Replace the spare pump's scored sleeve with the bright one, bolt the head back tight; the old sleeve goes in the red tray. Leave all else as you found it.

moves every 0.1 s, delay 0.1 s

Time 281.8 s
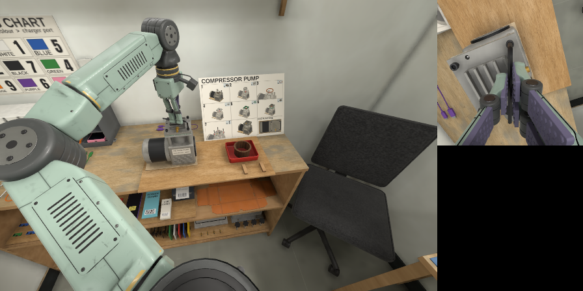C543 R460580378500600499458500409004e426548301 E489542

R514500512501558500500e510501513
R516500509501558500500
R517501505500558500500
R517500502500555500500
R511497501500534499500
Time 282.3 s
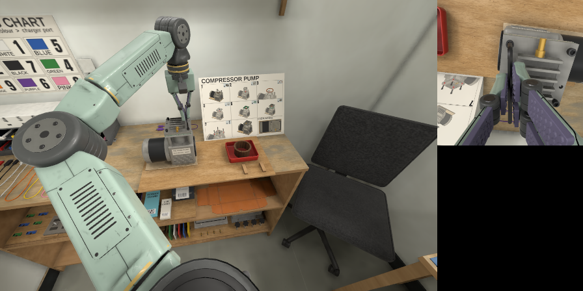C543 R468580384499600500400499494004e431550308 E489542

R502494500500506499500
R493494500500477500500
R486497498500456500500
R483500495500446500500
R484500492500442500500
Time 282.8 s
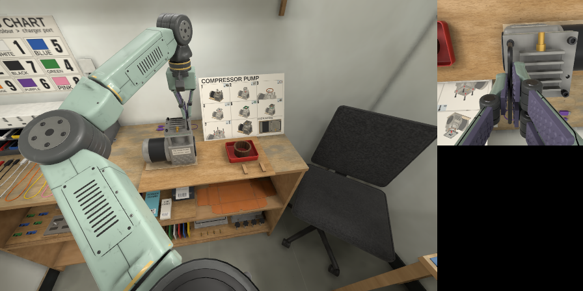C543 R464578383500600500408500460004e429548305 E489542

R487499489500442500500
R489499486500443500500
R491500484500442500500
R495500483500443500500
R500500483500443500500e493491483
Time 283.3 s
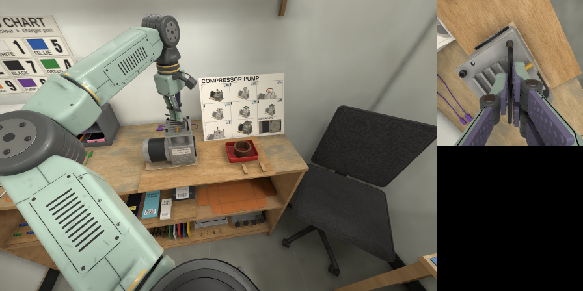C543 R459578376500600500480500402004e425542295 E489542

R503500483500443499500e495489484
R507500484500442499500
R509500485499442499500
R513499488499443500500e501492493
R514499491500444500500e500499498
